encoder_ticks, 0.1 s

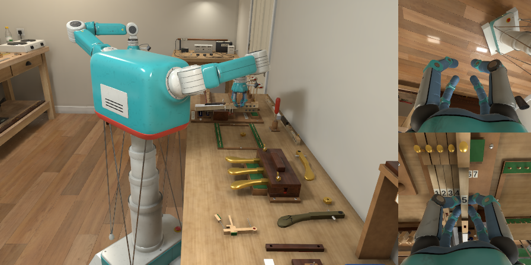R joints 94 40 -92 79 -80 77 58, 534 -153 930, 2 -4 -100, -100 3 -2, 16, tips 0 -15 121, 14 0 121, 0 15 121, -15 0 121. L joints 85 114 -71 127 -68 90 -41, 301 442 1069, 1 0 -100, 29 -96 0, 35, tips 0 25 123, 25 0 123, 0 -24 123, -24 0 123. Torso joints 435. Base. Camera -756 -1050 1460, 67 62 -41, 68 -73 2
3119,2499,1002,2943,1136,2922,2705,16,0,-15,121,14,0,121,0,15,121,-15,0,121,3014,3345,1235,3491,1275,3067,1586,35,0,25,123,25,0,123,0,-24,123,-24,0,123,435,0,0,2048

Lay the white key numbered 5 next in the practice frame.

3121,2495,992,2955,1117,2915,2724,1,0,3,109,-13,-1,102,-1,-13,100,14,-1,100,3014,3345,1235,3491,1275,3067,1586,36,0,25,124,25,0,123,0,-24,123,-24,0,123,435,0,0,2048
